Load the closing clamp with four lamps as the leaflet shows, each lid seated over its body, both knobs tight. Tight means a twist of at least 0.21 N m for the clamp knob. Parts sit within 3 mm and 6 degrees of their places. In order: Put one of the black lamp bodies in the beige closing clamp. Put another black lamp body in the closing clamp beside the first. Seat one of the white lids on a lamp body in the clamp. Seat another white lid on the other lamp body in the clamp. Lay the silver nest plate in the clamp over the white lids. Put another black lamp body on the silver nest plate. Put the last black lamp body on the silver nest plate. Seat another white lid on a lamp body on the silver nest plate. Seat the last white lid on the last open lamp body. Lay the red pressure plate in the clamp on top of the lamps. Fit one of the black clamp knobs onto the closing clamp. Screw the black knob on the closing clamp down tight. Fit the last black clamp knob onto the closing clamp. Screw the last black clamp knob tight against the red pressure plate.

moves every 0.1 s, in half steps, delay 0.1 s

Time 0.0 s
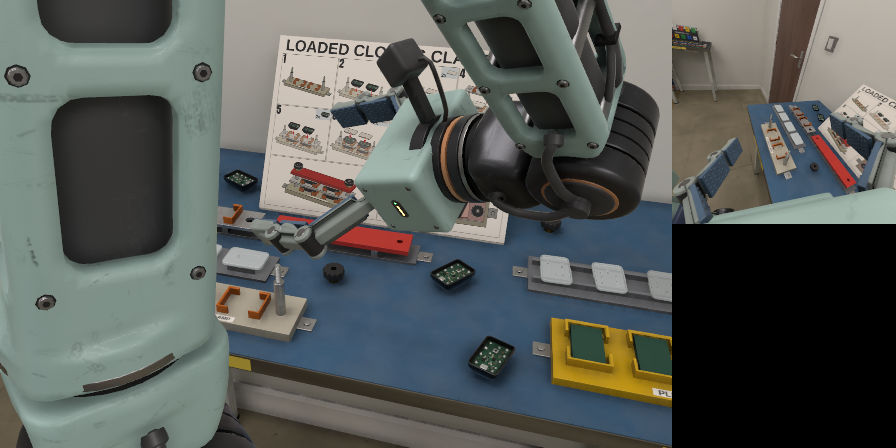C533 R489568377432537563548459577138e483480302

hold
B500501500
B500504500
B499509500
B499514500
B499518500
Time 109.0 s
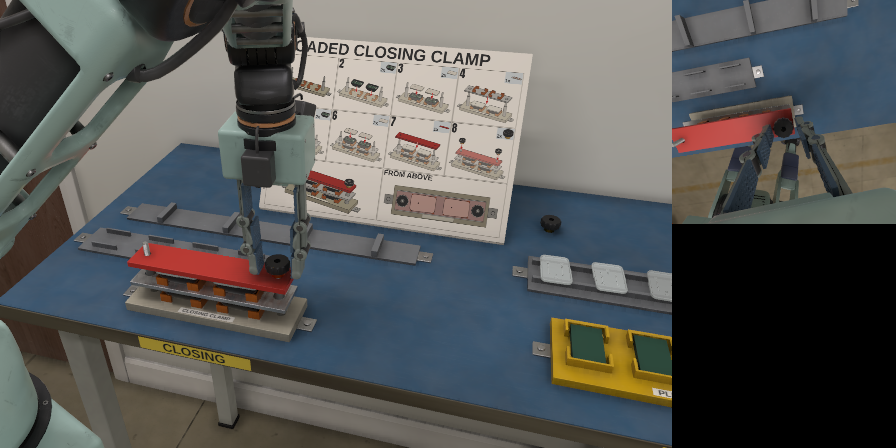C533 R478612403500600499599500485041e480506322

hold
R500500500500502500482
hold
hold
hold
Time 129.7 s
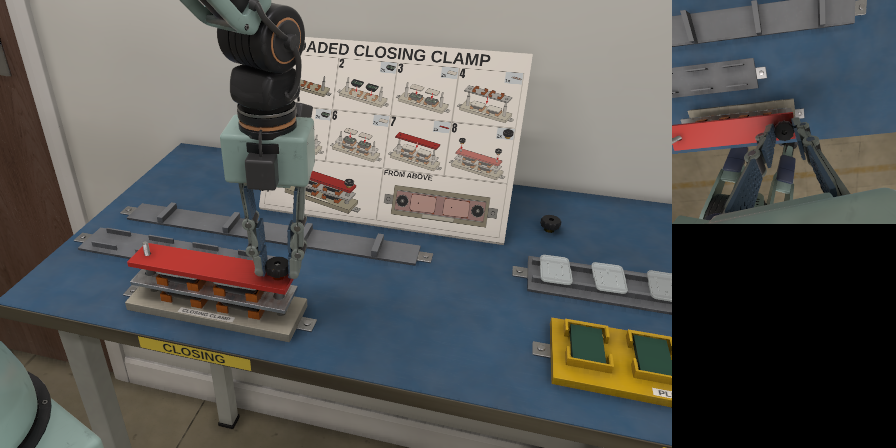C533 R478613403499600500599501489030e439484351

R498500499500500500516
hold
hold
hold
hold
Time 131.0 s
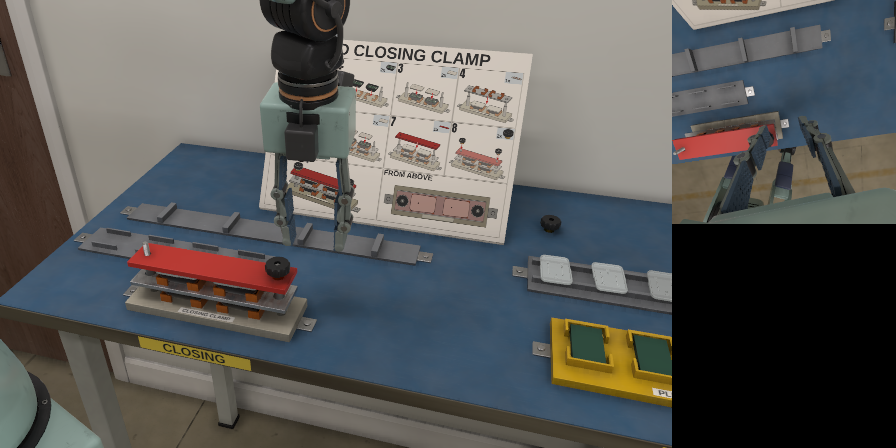C533 R493604407500600508598501482052e441484350

R628492525521516493500
R626498525521516493500
R627502527521516491500
R627506529521516491500e570536501
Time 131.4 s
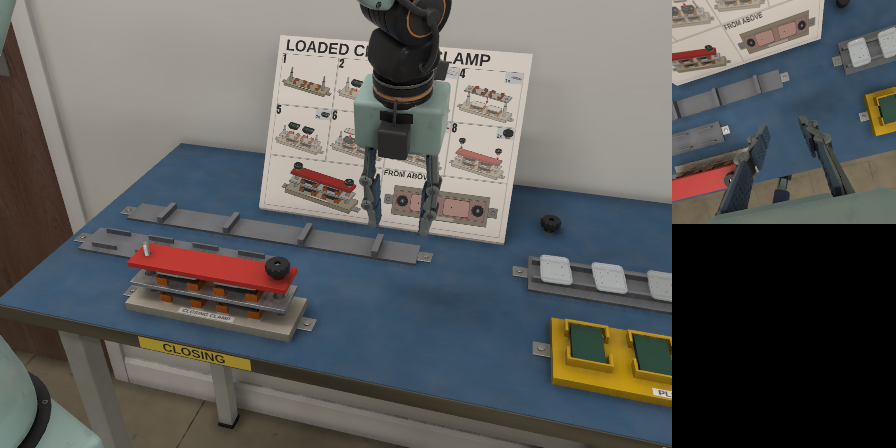C533 R521602414506597522595501470052e454489352

R621508534521516491500e570542501
R622512540522518489500e567548506
R617516549520516489500e565552514
R610518558520516489500e561558521
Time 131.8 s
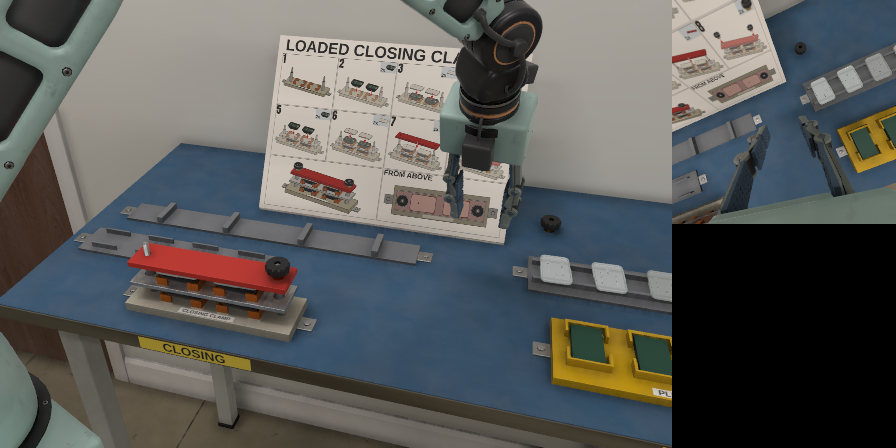C533 R548605421515592535591501458052e470499354

R605524569520516487500e557564526
R596530581520516487500e552570535
R589534589518516486500e545576546
R572540591516516488500e535578551
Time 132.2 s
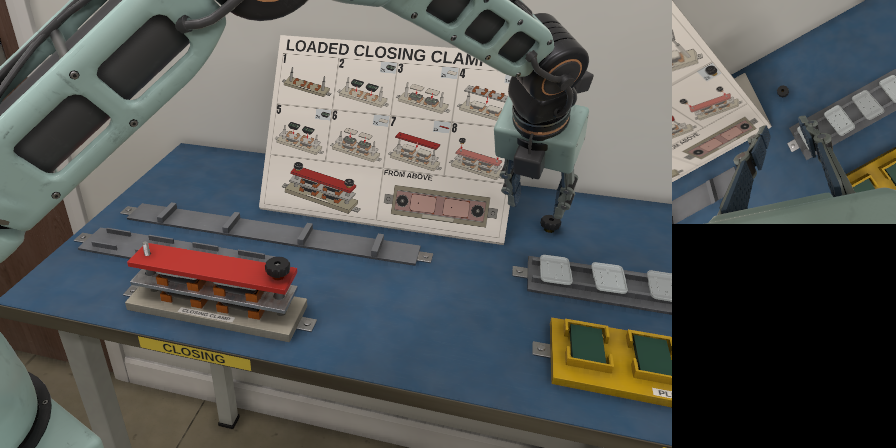C533 R571611437526585545586501448052e483514360

R556544588513514489500
R540548573511510491500
R524546555508506492500
R512536530
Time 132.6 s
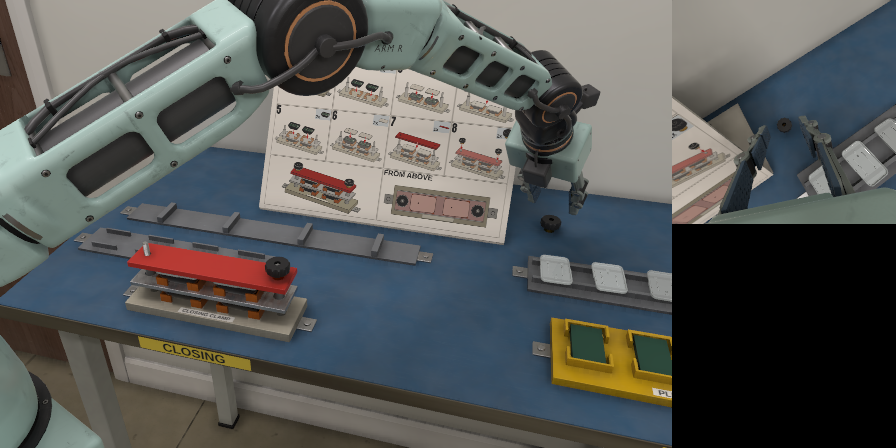C533 R582621453535580549581500441052e490531371

R504524514
R500514506
hold
hold
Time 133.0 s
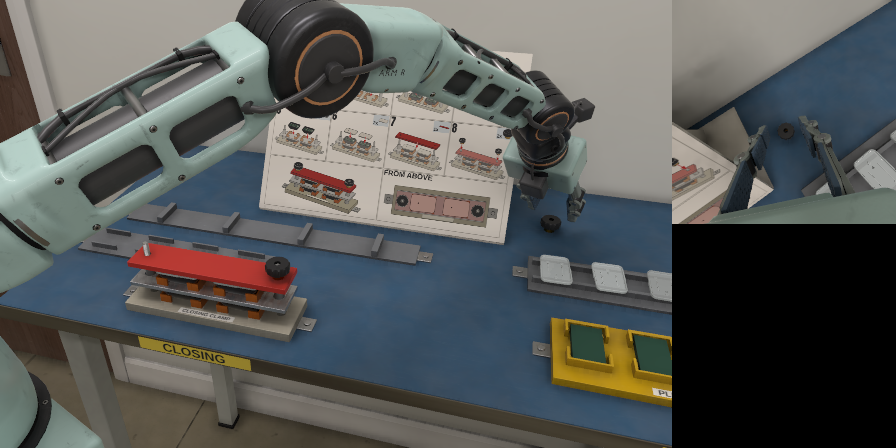C533 R584625456537578550580500441052e491537374

hold
R501506502502500501500
R503514503
R504526501
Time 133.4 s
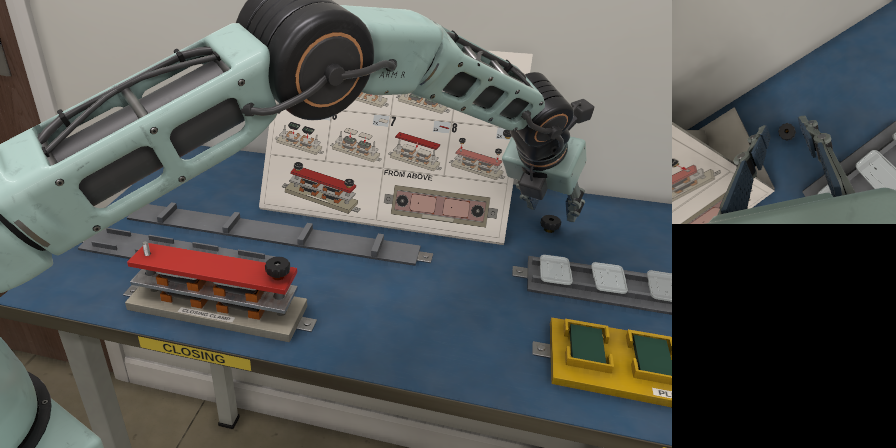C533 R584626457537578550580500441052e491537374

R502530501
R500524500
R498516499
R498508499
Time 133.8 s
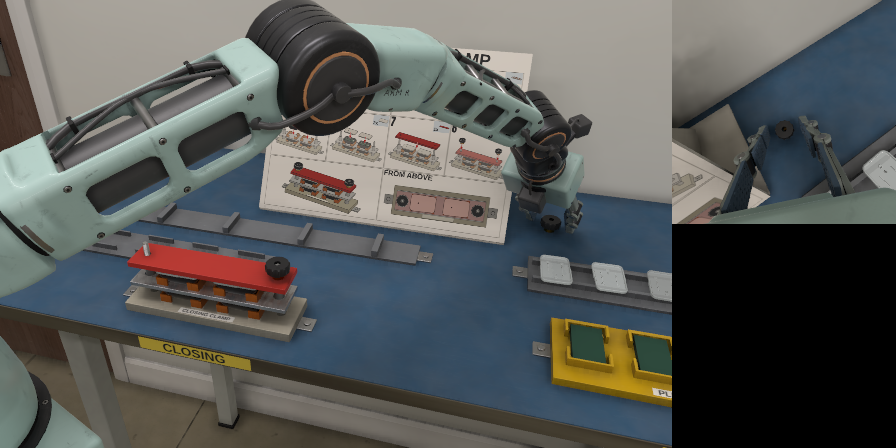C533 R584631457537578551581500441052e493541374

R500504500
hold
R500500500500500500468
hold
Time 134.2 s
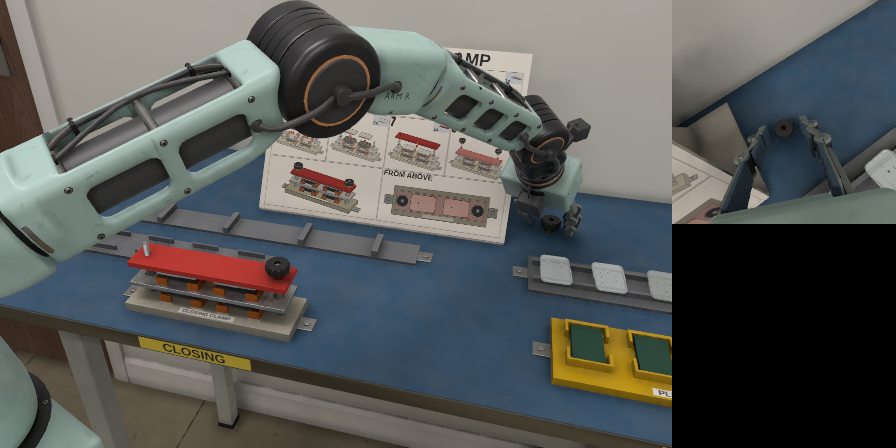C533 R584632457537578551580500441052e493541374

hold
hold
hold
hold
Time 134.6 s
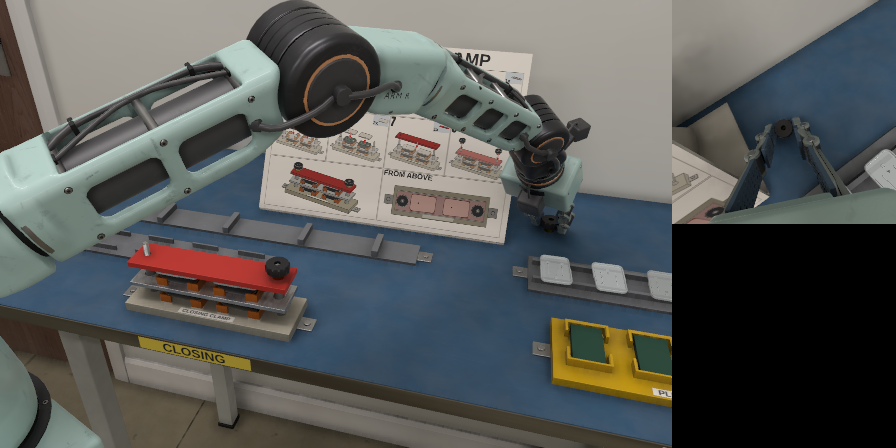C533 R584632457537578551580500441030e493541374

hold
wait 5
R500488500
R499472498500498500500
R494452484498490501500
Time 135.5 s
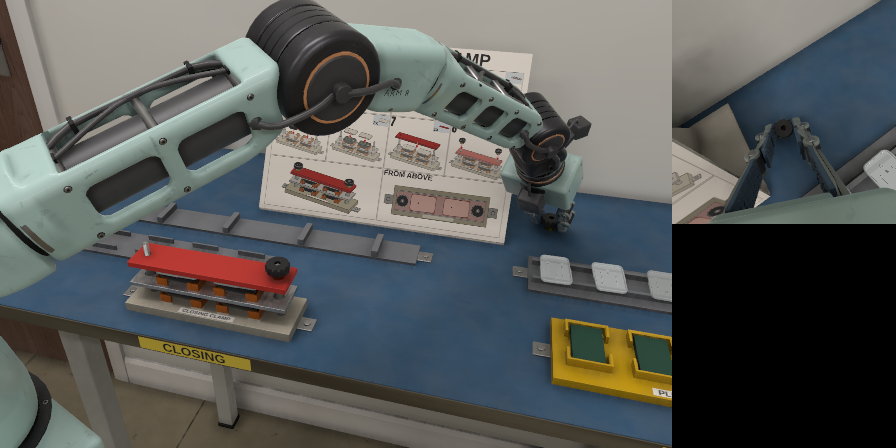C533 R584630457537578551581500441030e493541374

R484438468496476501500
R465430453491452502500
R448430442487430503500
R438440441485420502500
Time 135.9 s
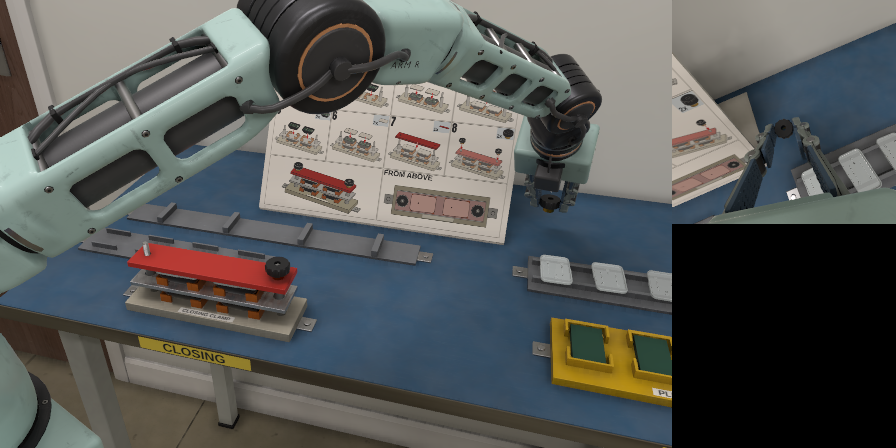C533 R578617449523581554593498464030e493532366

R432452446485418500500
R429464455486418498500
R428470461487416496500e512524495
R424476466489416495500e507520504
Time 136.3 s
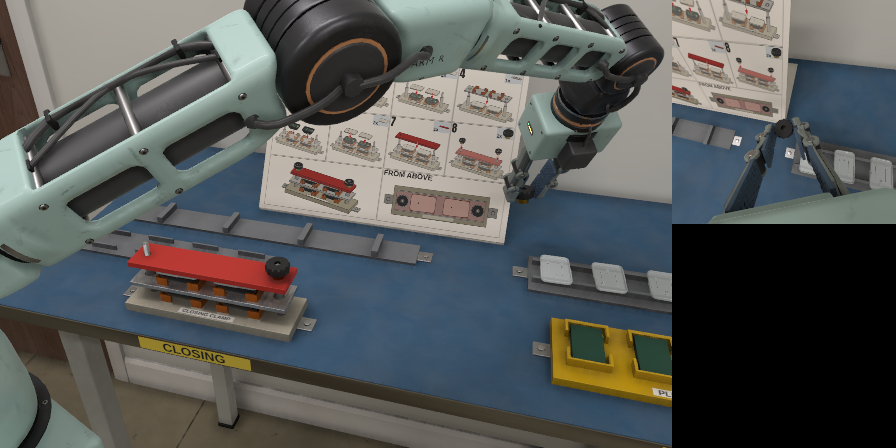C533 R564606438491586550597496525030e495531357

R424480468491416493500
R422482474494416492500
R422484476494416492500
R419486479496416493500
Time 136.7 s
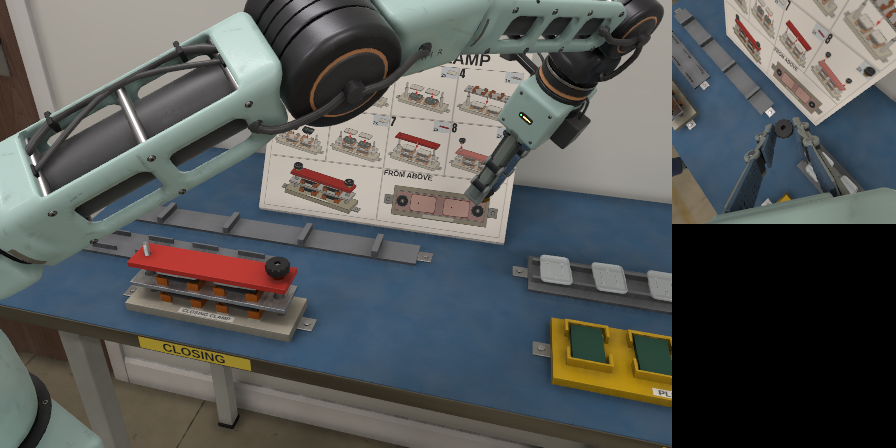C533 R547601431471590533563493577030e495532359

R418490483498416493500
R418490483502416494500
R415490484501418496500
R414492486502416499500e479470507
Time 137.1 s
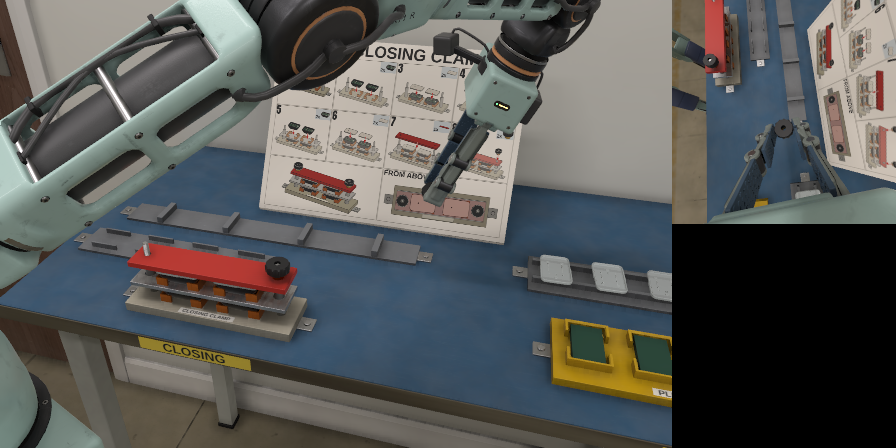C533 R529599427462592511505490599030e491526361

R415494491502416501500e479476507
R417494491502418501500
R413496490501418502500
R411496492501418504500
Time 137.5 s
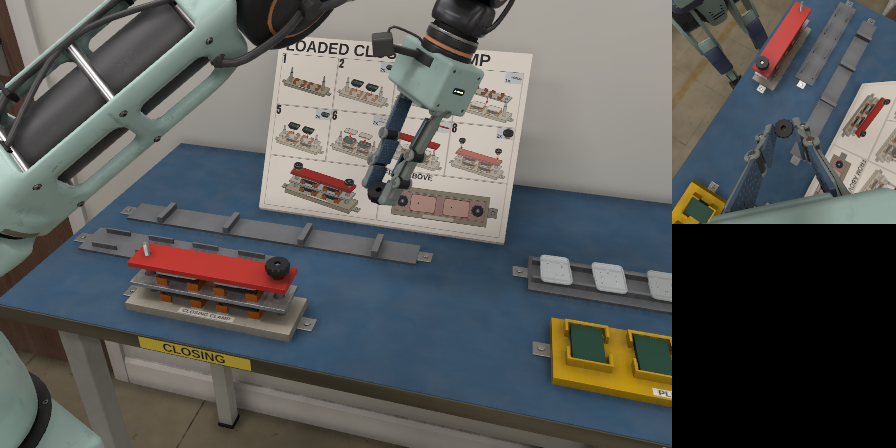C533 R511597425463592488445488583030e486518363

R412498494500418506500
R414498495498418508500e474482518
R412500494496420507500e474484520
R410500495492420506500e470484525
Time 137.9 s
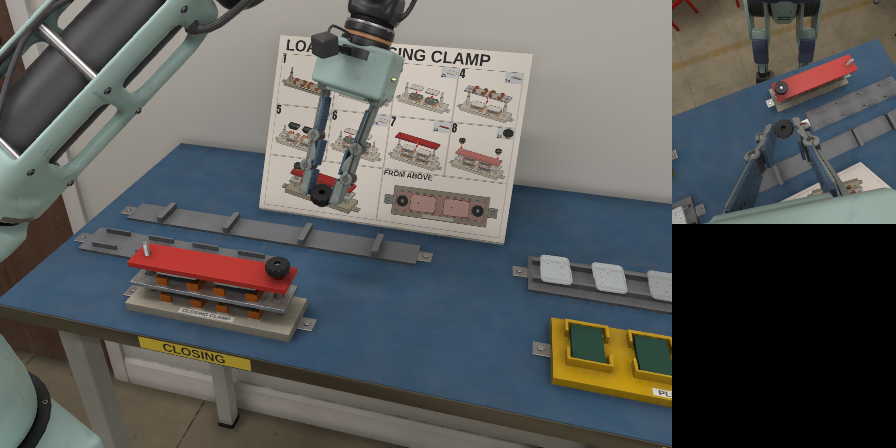C533 R491597423473591467407485533030e479512366

R410500495491420504500e467484528
R409504497491418504500
R408506495489420503500
R408506495487420501500
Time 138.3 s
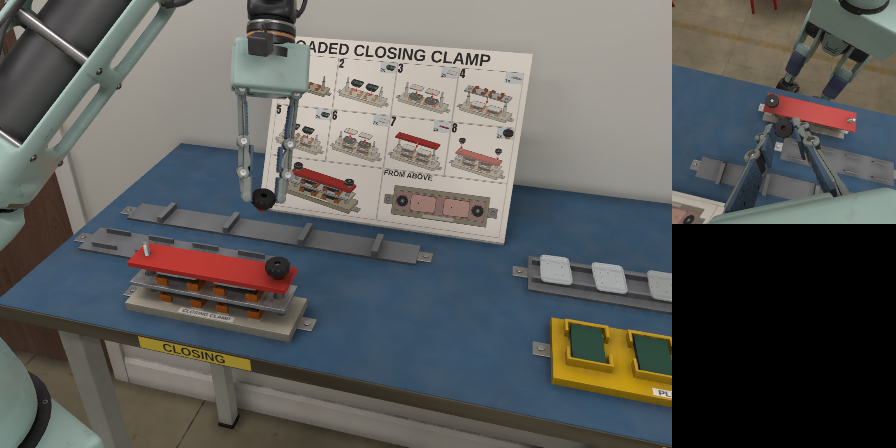C533 R471597422498587451405482473030e472508372

R408508495488422499500
R406510494488420497500e455492533
R409512491487422494500e455496535
R413516490490424493500e450496536
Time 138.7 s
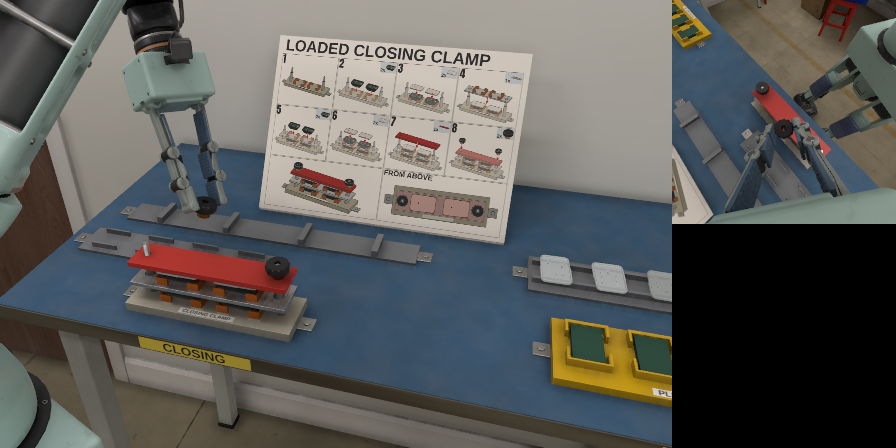C533 R453599421527583450432480430030e461505379

R417518491491430493500
R431520493493442494500
R448522494495456495500
R466522495497472497500
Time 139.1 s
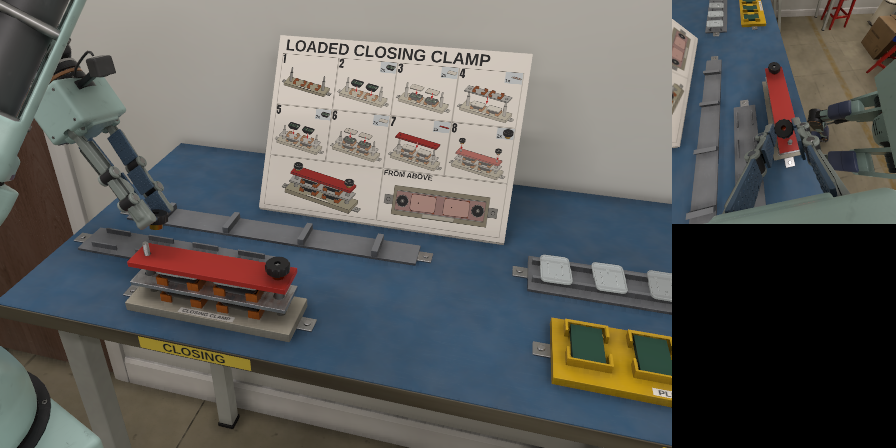C533 R434603419556576469479476405030e450505387

R482516497499486498500
R494510500500494500500
hold
hold
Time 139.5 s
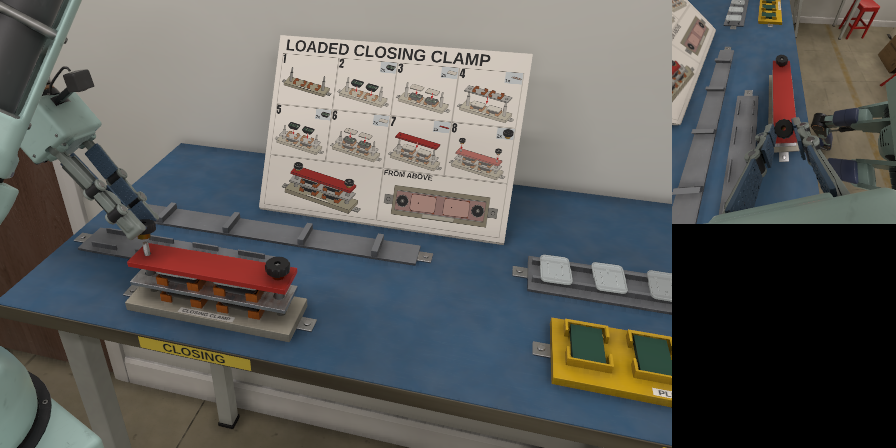C533 R431606418561575474490476404030e446506390

hold
R501506498
R502510499
R502510501
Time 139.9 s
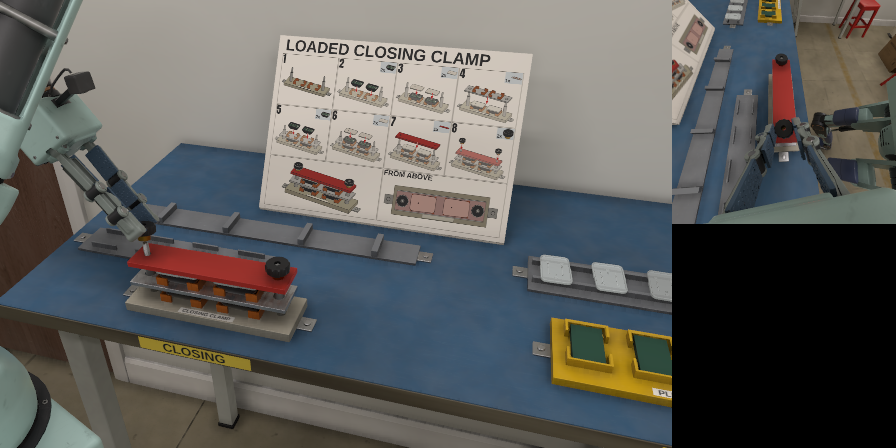C533 R431607418560575474489476404030e447506390

R500506500
hold
R499502498
R499502496502500499500
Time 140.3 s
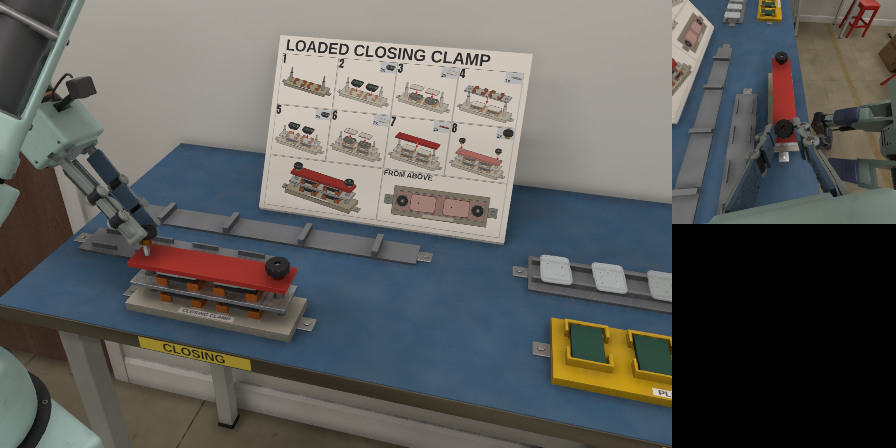C533 R431608418560575474489476404030e447507391

R500500494506500500500
R500500494515500498500e501484482
R500500492523502498500
R498502491526502497500
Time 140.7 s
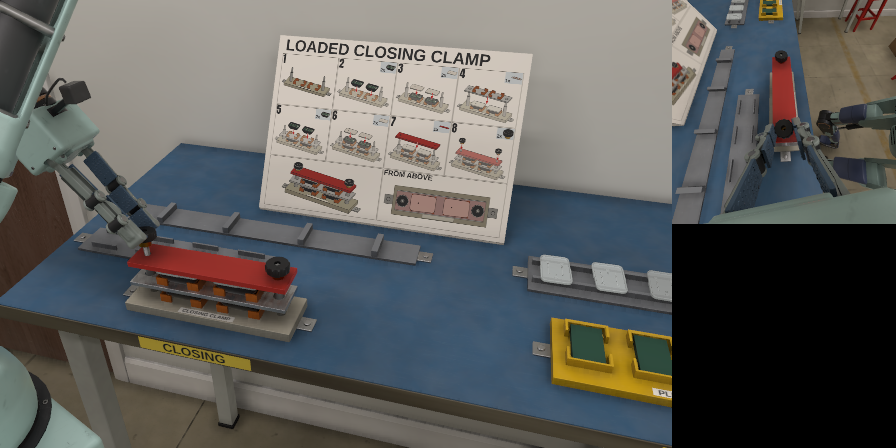C533 R431609417561577481489485402030e446505389

R500504494526500497500
hold
R499500498504502501500
R500500500
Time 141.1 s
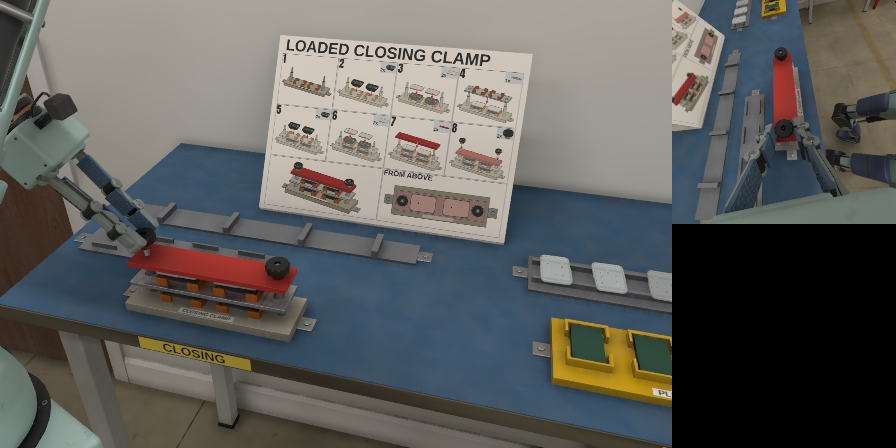C533 R431609416562578493489500401030e444499383

hold
hold
R500504500
R500510500
R500510500
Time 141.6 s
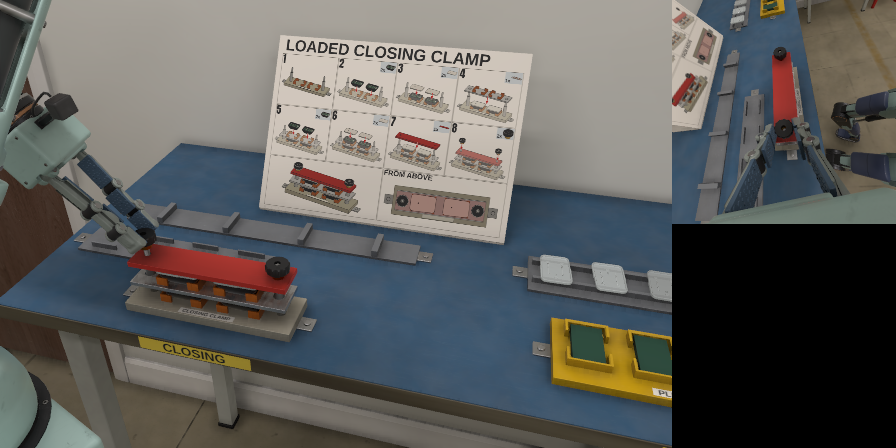C533 R431610416562578492488500401030e444499383

R500508500500500500512
hold
hold
hold
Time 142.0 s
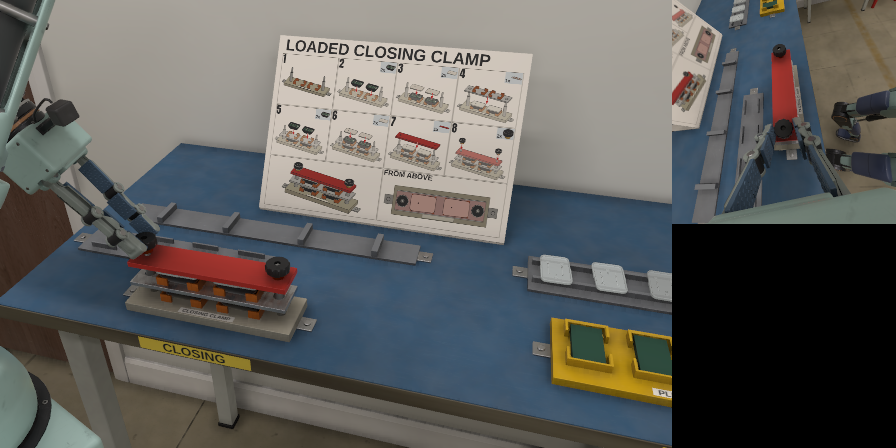C533 R431611416562578492489500401037e444500385

R500500500499500502500
R502500501502500515500
R504500499504500530500e546478440
R507498498505500543500
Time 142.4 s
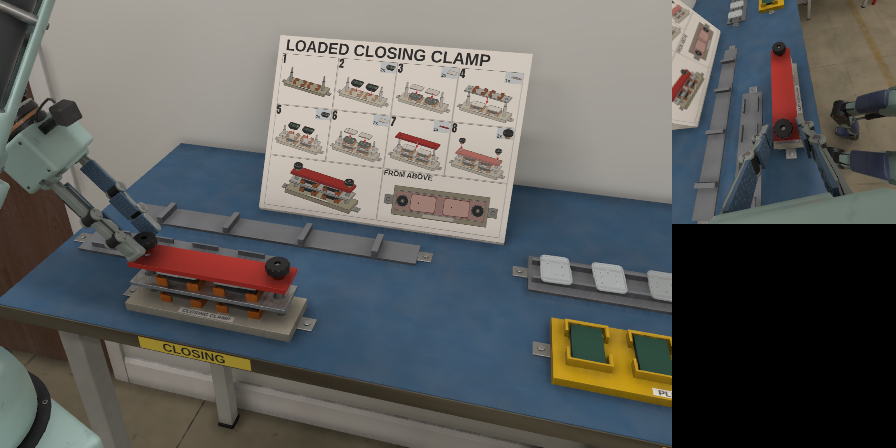C533 R431612416559581493489499401042e446499382

R506500500505500549500
R504500499506500552500e587504404
R504500499506500552500
R506500500505500547500
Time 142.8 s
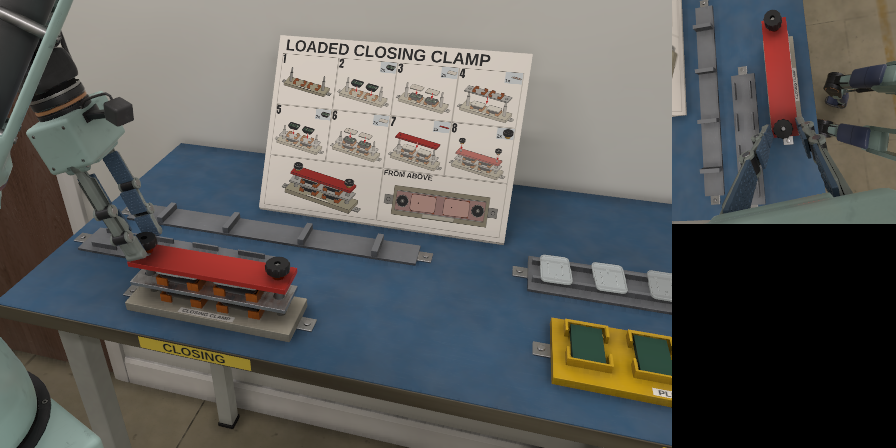C533 R432611416527596496489499401042e462496363

R506500500504500537500
R504502499503500519500
hold
hold
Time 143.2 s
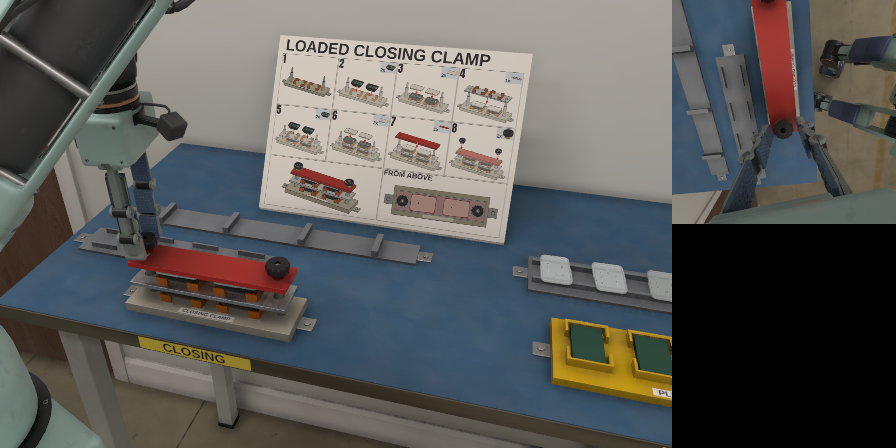C533 R433611416500600500489500401042e477504350

R500500500
R500500500500494500500
R500500500500454500500
R500500500498412499500
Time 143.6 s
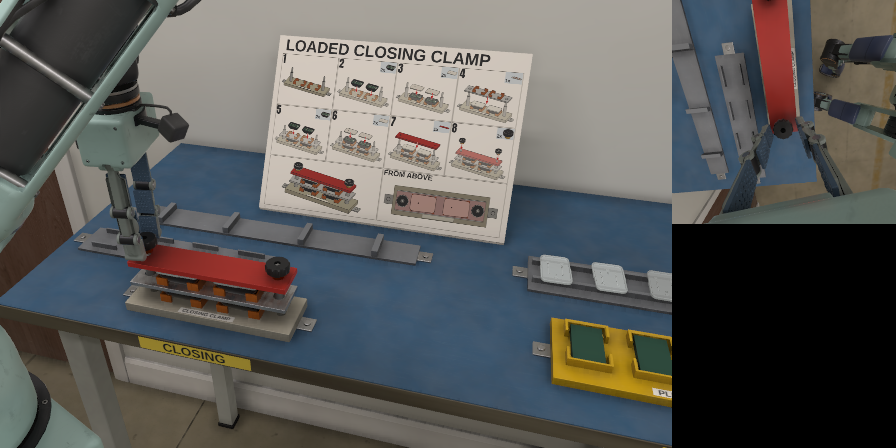C533 R432611416500600500491500400042e478504350

R500500500498394499500e548558514
R500500500500390500500
R500500500500388500500
R500502500500390500500
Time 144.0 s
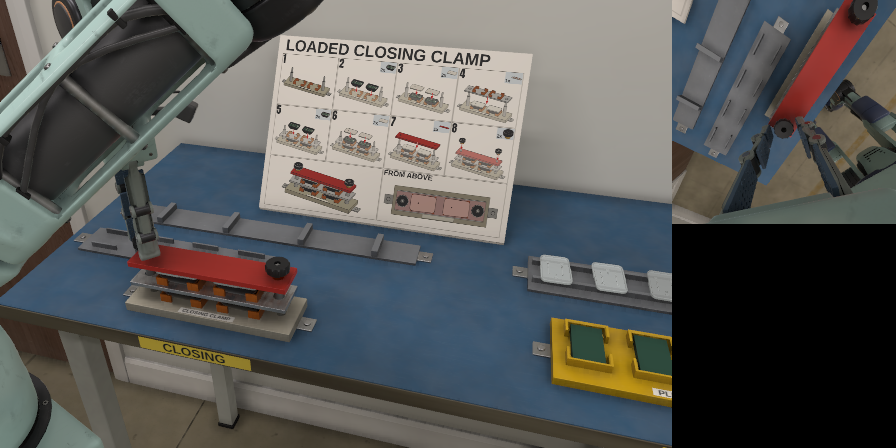C533 R432611416500600500562500421042e487515352

R500502500500390500500e533556515
R501500498501388498500
R500500500501388498500e524554517
R500502500498396499500
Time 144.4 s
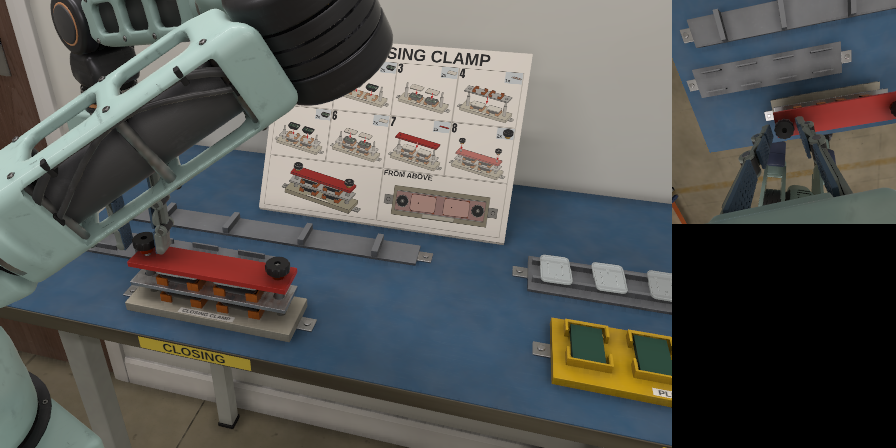C533 R432611416500600500599500483042e494527354

R500502500498436499500
R500500500500478500500
hold
R500500500500500500500
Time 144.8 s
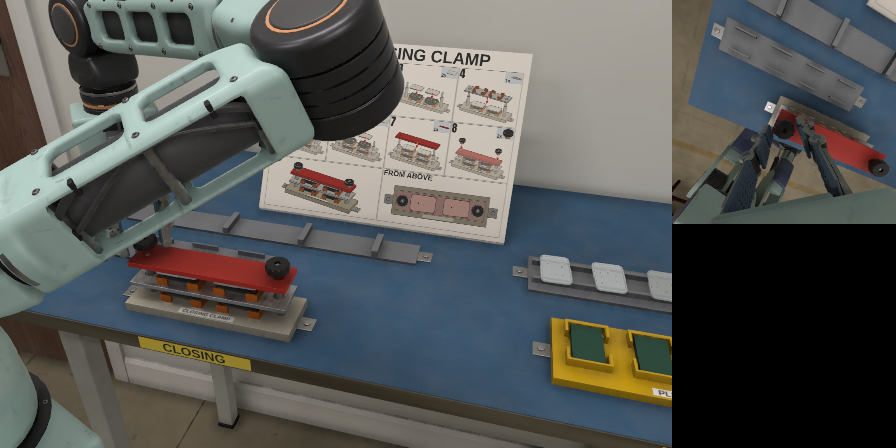C533 R432611416501600500591499542042e497534357

hold
R500500500500500500481
hold
hold
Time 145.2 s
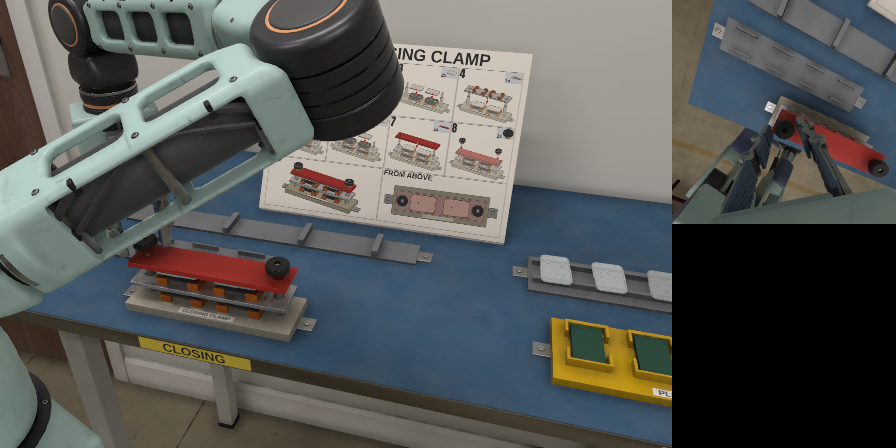C533 R432611416501600500590499543041e497534357

hold
hold
hold
R498500499500508500493
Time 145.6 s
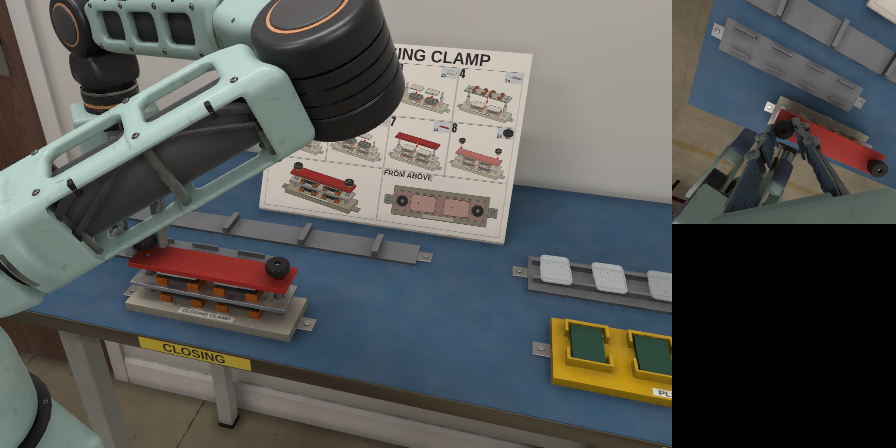C533 R433611416501600500590499543030e497534356

R498500499500548500500
R498500499500592500500e484462491
R498500499500610500500
R498500499500614500500
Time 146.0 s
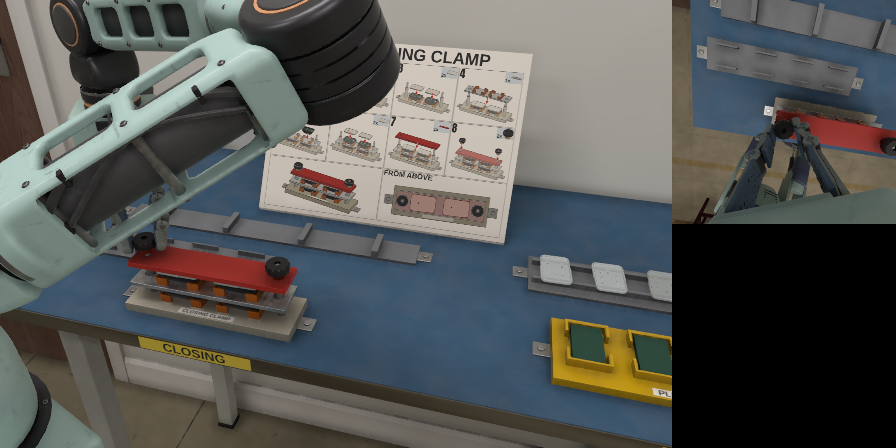C533 R433611416501600500600499508030e495529355

R498500499500614500500
R498500499500614500500e469448485
R498500499502614501500
R498500499502612501500
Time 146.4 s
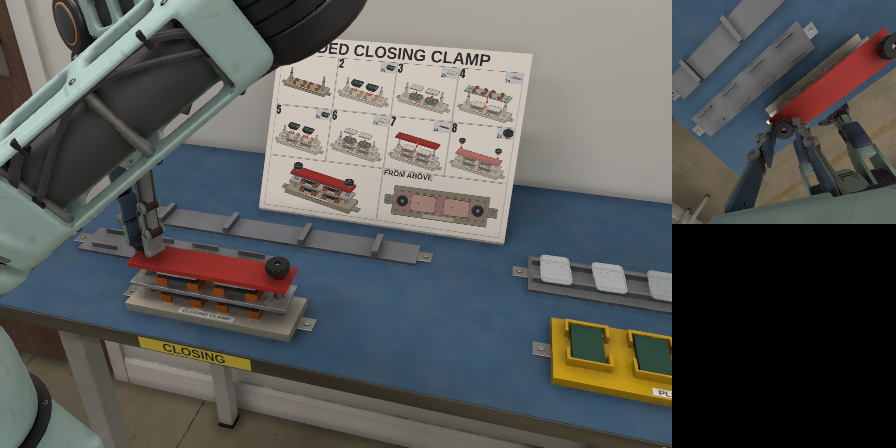C533 R433611416500600499570499429030e488517353

R498500499500614500500
R498500499500616500500e451444490
R498498499500614500500
R498498499500614500500
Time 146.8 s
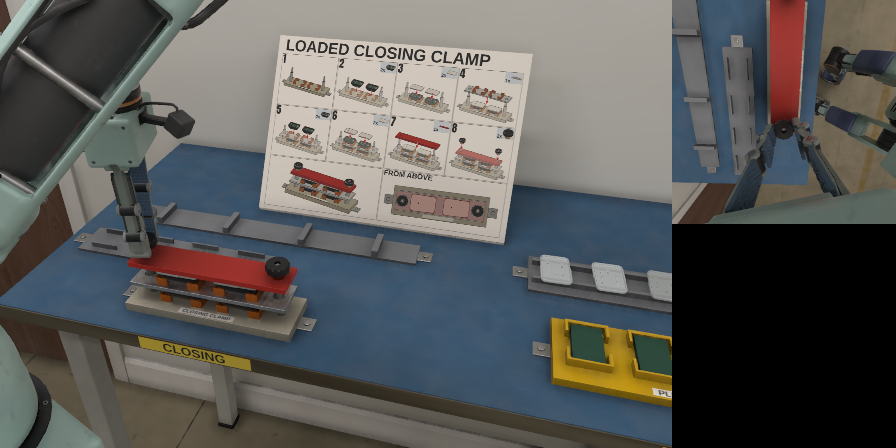C533 R433612416500600500492500400030e478505350

R498498499500614500500
R498498499500614500500e431452493
R498498499500612500500
R498498499500612500500e430462499
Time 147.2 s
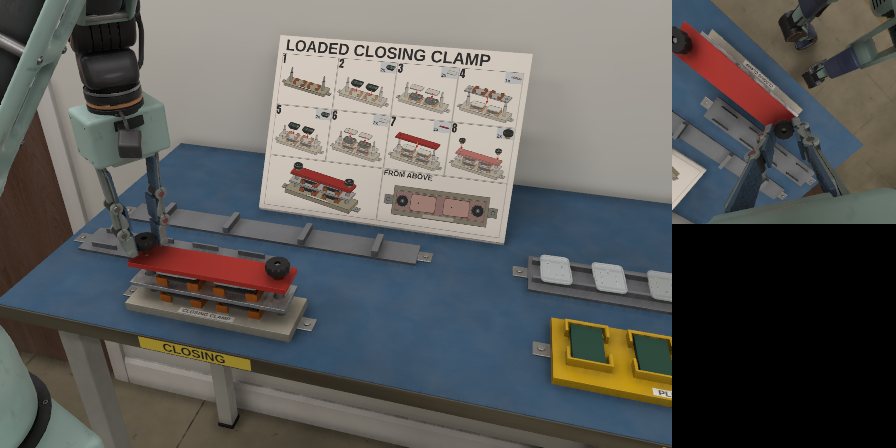C533 R433612416499600500418499442030e464494349

R496498499500614500500
R496498499500614500500
R496498499500612500500e437478501
R496498499502612501500
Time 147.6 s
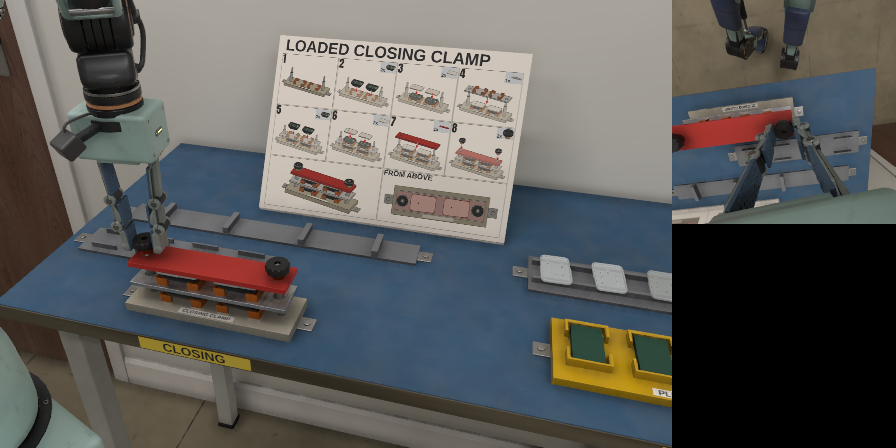C533 R433612416499600500403499524030e448486349

R496498499502612501500
R496498501500614500500e463490504
R496498501499612502500
R496498501501614502500
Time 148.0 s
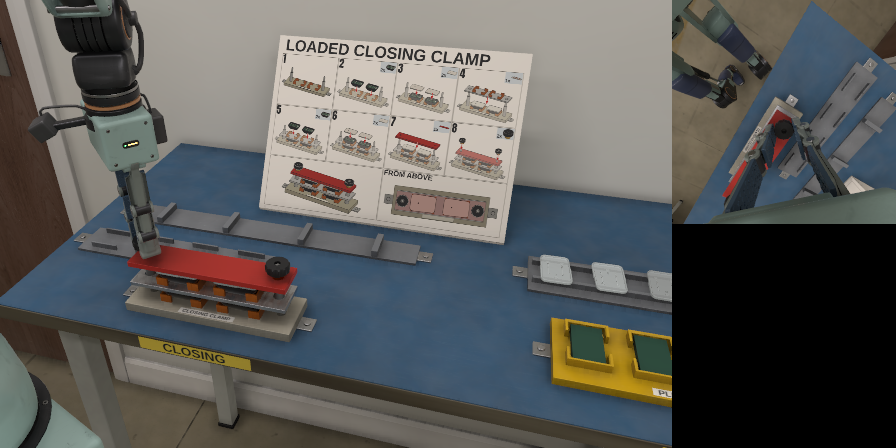C533 R433612416500600500456500590030e438483350

R496498501502612501500
R496498501502614501500
R496498501502612501500
R496498501502612501500
